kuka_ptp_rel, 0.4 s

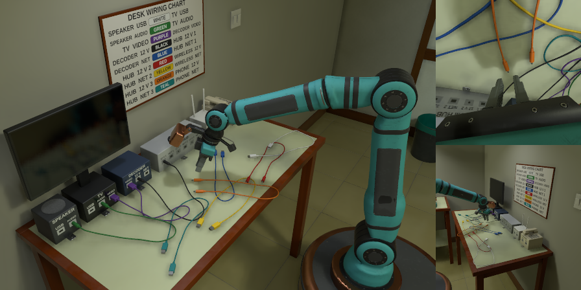R joints 23 3 110 8 48 -22, 689 -240 73, 35 -3 -94, 9 100 0, 22. Base. Camera 723 928 915, -8 -84 -54, -100 9 0

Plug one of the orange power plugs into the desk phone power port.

PTP_REL {A1 0.39, A2 -0.40, A3 1.63, A4 1.86, A5 -3.35, A6 -2.03}
